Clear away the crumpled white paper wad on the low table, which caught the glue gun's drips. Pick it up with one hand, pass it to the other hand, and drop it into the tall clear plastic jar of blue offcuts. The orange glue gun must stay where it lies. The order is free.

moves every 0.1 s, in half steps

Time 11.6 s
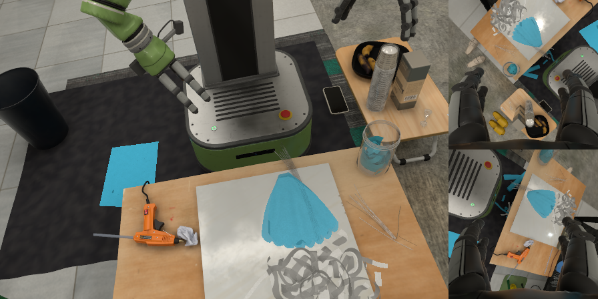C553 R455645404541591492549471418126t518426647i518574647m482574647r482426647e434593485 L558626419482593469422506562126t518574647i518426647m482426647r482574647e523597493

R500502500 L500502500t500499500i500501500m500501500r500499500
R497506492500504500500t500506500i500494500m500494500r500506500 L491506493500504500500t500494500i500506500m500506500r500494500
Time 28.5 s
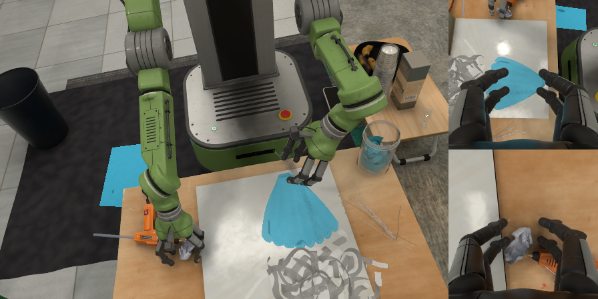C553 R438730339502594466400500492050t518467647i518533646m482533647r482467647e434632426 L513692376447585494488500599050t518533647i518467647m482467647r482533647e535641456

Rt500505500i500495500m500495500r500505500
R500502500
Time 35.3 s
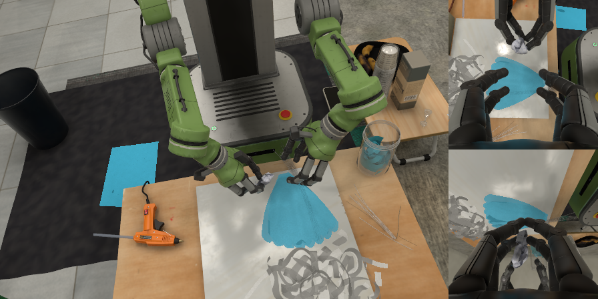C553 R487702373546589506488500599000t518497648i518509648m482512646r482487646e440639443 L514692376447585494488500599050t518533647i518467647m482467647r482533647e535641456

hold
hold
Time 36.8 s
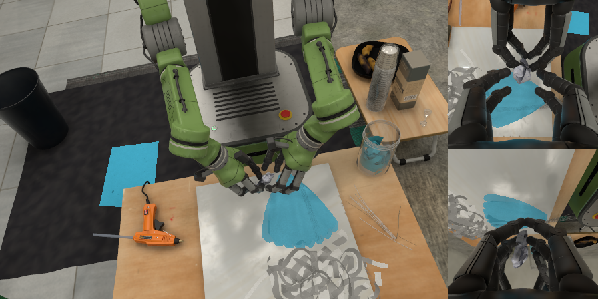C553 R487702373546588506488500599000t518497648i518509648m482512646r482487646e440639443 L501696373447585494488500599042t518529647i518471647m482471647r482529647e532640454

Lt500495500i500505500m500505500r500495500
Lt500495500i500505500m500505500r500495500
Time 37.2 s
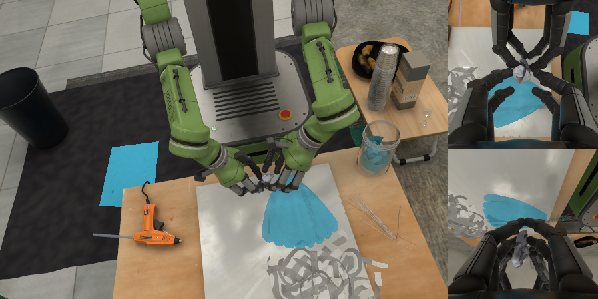C553 R487702373546588506488500599000t518497648i518509648m482512646r482487646e440639443 L501696373447585494488500599030t518522647i518477647m482477647r482523647e532640454

Lt500495500i500505500m500505500r500495500
Lt500495500i500505500m500505500r500495500
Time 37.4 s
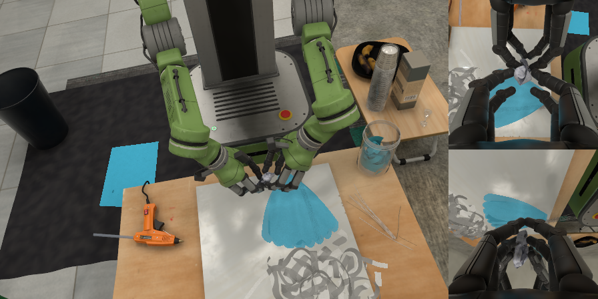C553 R487702373546588506488500599000t518497648i518509648m482512647r482487646e440639443 L501696373447585494488500599024t518519647i518479647m482480647r482520647e532640454

Lt500495500i500505500m500505500r500495500
Lt500495500i500505500m500505500r500495500
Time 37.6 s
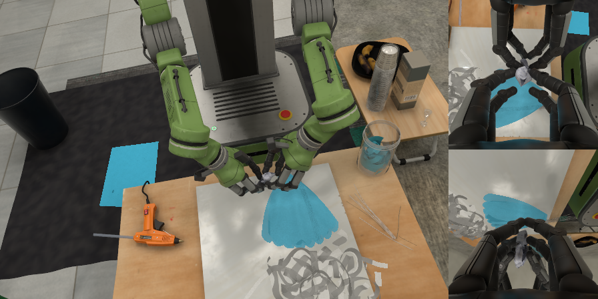C553 R487702373546588506488500599000t518497648i518509648m482512647r482488646e440639443 L501696373447585494488500599019t518516647i518482647m482482647r482518647e532640454

Lt500495500i500505500m500505500r500495500
Lt500495500i500506500m500505500r500495500
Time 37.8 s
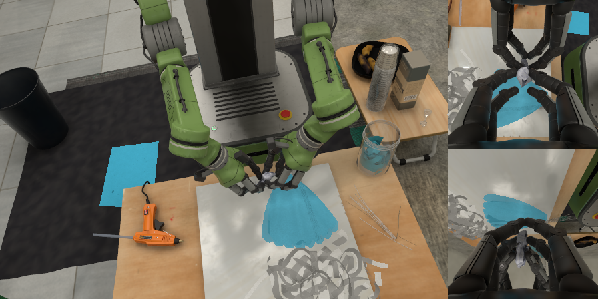C553 R487702373546588506488500599000t518497648i518509648m482512647r482488646e440639443 L501696373447585494488500599014t518513647i518484647m482485647r482515647e532640454

Lt500495500i500506500m500505500r500495500
Lt500495500i500506500m500505500r500495500
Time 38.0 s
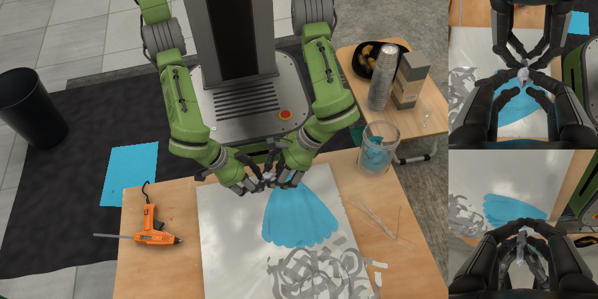C553 R487702373546588506488500599000t518497648i518509648m482512647r482488646e440639443 L501696373447585494488500599009t518511647i518486648m482488647r482512647e532640454

Lt500495500i500507499m500505500r500495500
R500500500 Lt500494500i500508499m500505500r500495500
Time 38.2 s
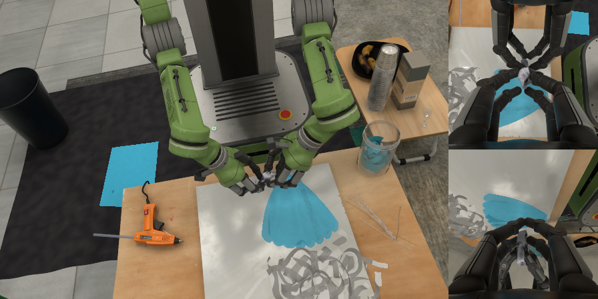C553 R487702373546588506488500599000t518497648i518509648m482513647r482488646e440639443 L501696373447585494488500599005t518509647i518488648m482491647r482509647e532640454

Lt500494500i500508499m500505500r500495500
Lt500493499i500503499m500505500r500495500
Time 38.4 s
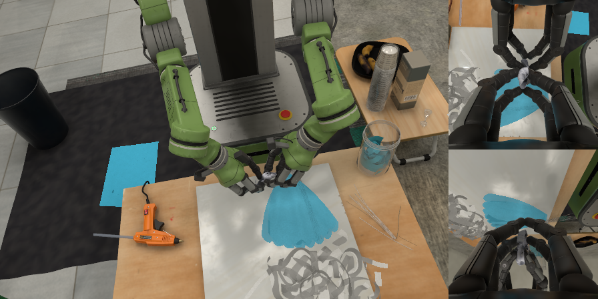C553 R487702373546588506488500599000t518497648i518509648m482513647r482488646e440639443 L501696373447585494488500599003t518507648i518488649m482493647r482507647e532640454

Lt500493499m500506500r500494500
Lt500498499m500507500r500493500
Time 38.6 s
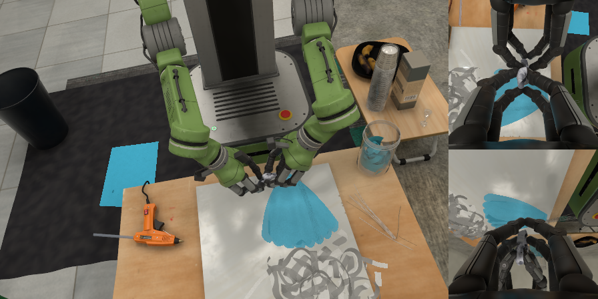C553 R487702373546588506488500599000t518497648i518509648m482512647r482488646e440639443 L501696373447585494488500599002t518504648i518486649m482493648r482506648e532640454

Lt500491496i500516494m500512495r500488495
Lt500478487i500535481m500530481r500470481
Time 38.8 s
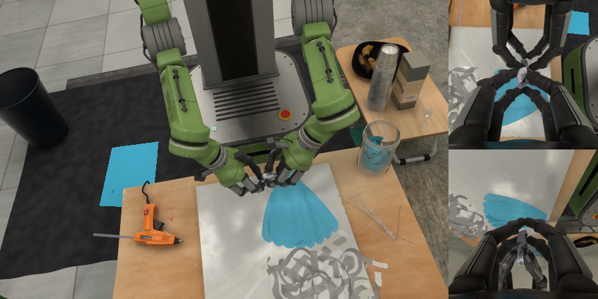C553 R488702373546588506488500599000t518497648i518509648m482513647r482488646e440639443 L501696373447585494488500599000t518504647i518488648m482494649r482506649e532640454

Lt500468478i500548466m500543464r500457464
Lt500466475i500549461m500545460r500455460
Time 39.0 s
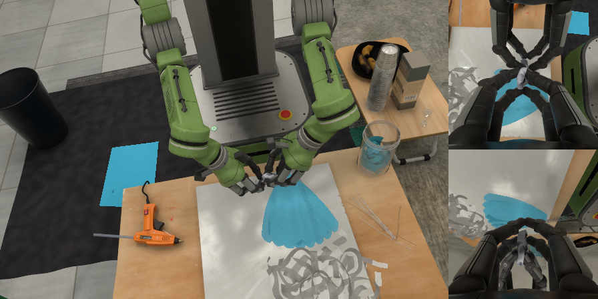C553 R488702373546588506488500599000t518497648i518509648m482512647r482488646e440639443 L501696373447585494488500599000t518503647i518490647m482495647r482505647e532640454

Li500549462m500545461
Lm500544462r500456462
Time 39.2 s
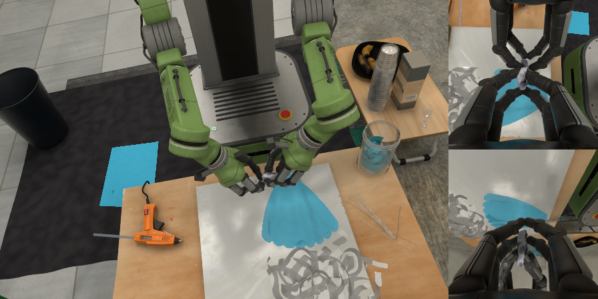C553 R488702373546588506488500599000t518497648i518509648m482512647r482488646e440639443 L501696373447585494488500599000t519503647i518490647m482496647r482504647e532640454

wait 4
Rt500503498i500495497m500498499r500501499
Rt500493500i500504499m500504500r500495501
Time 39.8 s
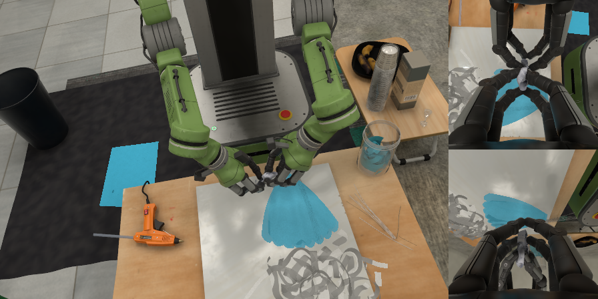C553 R487702373546588506488500599000t518497647i518509648m482513647r482488646e440639443 L501696373447585494488500599000t519503647i518490647m482496647r482504647e532640454

Rt500481499i500514499m500511500r500488500
Rt500480499i500517499m500513500r500486500
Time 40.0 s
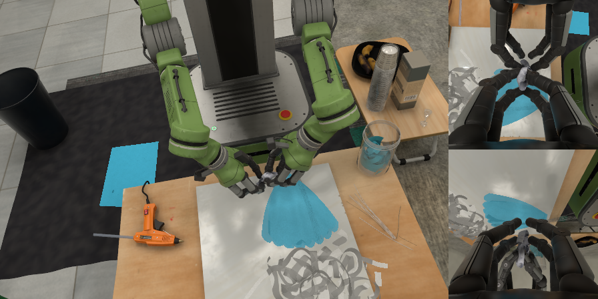C553 R487702373546588506488500599013t518486647i518515647m482518647r482482646e440639443 L501696373447585494488500599000t519503647i518491647m482496647r482504647e532640454

Rt500484499i500514500r500489500
hold
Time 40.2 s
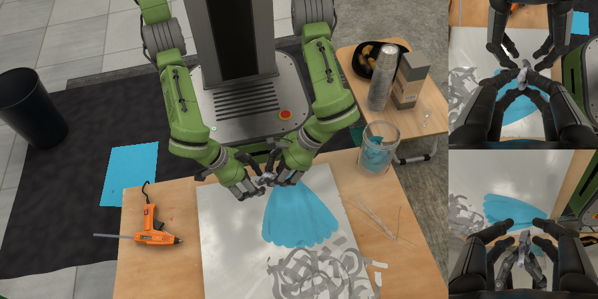C553 R487702373546588506488500599032t518476646i518524647m482525647r482475646e440639443 L501696373447585494488500599000t519503647i518491647m482496647r482504647e532640454

hold
hold
R494502499t500494500i500506500m500505500r500495500 L506496503
